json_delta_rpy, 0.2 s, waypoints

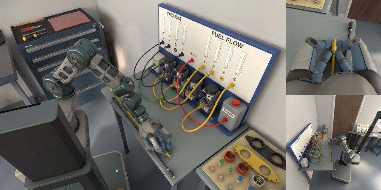R -174 -441 24, -63 -36 -69, 7 86 -51, 24, tips 0 -23 158, 23 0 157, 0 20 156, -20 0 156. Base. Camera -591 -283 800, 70 -14 -70, -26 -96 -7

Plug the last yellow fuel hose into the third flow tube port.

{"arm": {"position": {"x": 0.5, "y": 0.4, "z": -3.8}, "rotation": {"roll": 0.3, "pitch": -0.3, "yaw": 0.0}, "grip": 0.07, "thumb": {"thumb_x": 0.0, "thumb_y": 9.9, "thumb_z": -0.7}, "index": {"index_x": -8.6, "index_y": 0.0, "index_z": 0.1}, "middle": {"middle_x": 0.0, "middle_y": -4.6, "middle_z": 1.6}, "ring": {"ring_x": 4.1, "ring_y": 0.0, "ring_z": 1.6}}, "base": {"forward": 0.2, "left": 0.0, "turn_left": -0.1}}
